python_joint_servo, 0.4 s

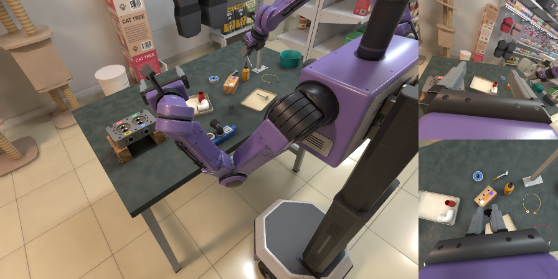R joints 153 5 34 108 -56 -44 -89, 557 -76 224, 56 -5 -82, -7 -100 1, 19. L joints 23 14 -122 138 29 127 -56, 398 413 365, 93 -35 -7, -34 -93 17, 94. Torso joints 761. Camera -159 646 695, 59 -39 -71, -61 -79 -8
right.servo_j([2.664, 0.082, 0.592, 1.882, -0.977, -0.768, -1.554])
right.gripper.move(0.019)
left.servo_j([0.397, 0.241, -2.126, 2.414, 0.507, 2.222, -0.982])
left.gripper.move(0.094)
torso.move(0.761)

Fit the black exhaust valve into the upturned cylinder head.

right.servo_j([2.664, 0.081, 0.593, 1.881, -0.975, -0.770, -1.554])
right.gripper.move(0.000)
left.servo_j([0.397, 0.241, -2.123, 2.411, 0.508, 2.223, -0.984])
